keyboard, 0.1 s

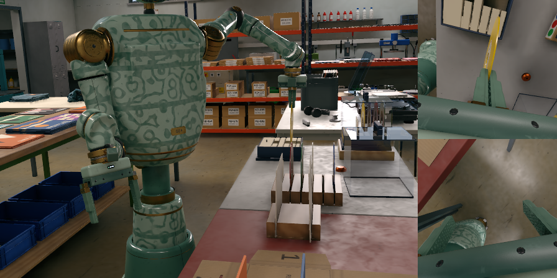R -237 393 1062, 20 96 -22, -74 0 -67, 110. L 330 276 1914, -2 100 -1, 97 2 -23, 1. Base. Camera 524, -1 21 98, 100 4 0

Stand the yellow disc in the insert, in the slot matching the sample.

L> a5 w22 x1
